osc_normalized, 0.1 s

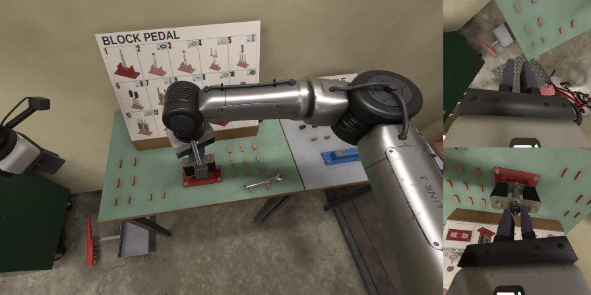R 479 24 151, 0 0 -100, -34 94 0, 15. L 470 345 203, 13 -11 -98, -65 -76 0, 15. Base. Head -8 60. Camera 226 -10 604, 49 -7 -87, -14 -99 0

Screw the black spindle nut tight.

[-0.002, -0.003, 0.004, 0.000, -0.002, 0.073, 0.84, 0.000, 0.000, 0.000, 0.000, 0.000, 0.000, 0.68, 0.000, 0.000, 0.000, 0.000, 0.000]
